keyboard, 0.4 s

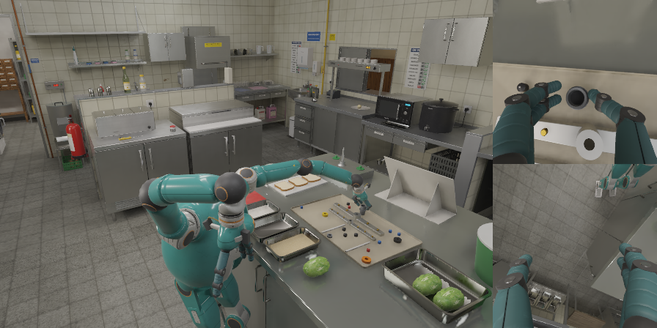R -41 559 648, 0 100 0, 48 0 88, 126, tips 0 -75 146, 12 74 147, -12 74 147. L 664 942 1635, 39 85 35, 50 12 -86, 40, tips 0 29 146, 12 -28 147, -12 -28 146. Base. Camera 1003, -1 38 92, 100 1 0

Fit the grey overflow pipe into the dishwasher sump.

L> f2 s1 x1
